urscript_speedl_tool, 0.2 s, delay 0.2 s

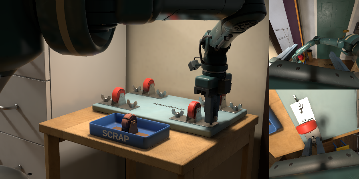R 214 352 1109, -1 100 1, 69 0 72, 15. L -117 -73 1051, 87 7 -50, -50 26 -83, 110. Base. Camera 398, 0 24 97, 100 -1 0

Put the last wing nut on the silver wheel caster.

speedl(in_tool([0.000, 0.000, 0.000, -0.02, -0.01, 1.06]), a=5) # right
rq_move(197) # right
speedl(in_tool([0.000, 0.000, 0.000, 0.00, 0.00, 0.00]), a=5) # left
rq_move(0) # left
set_base([0.000, 0.000, 0.00])
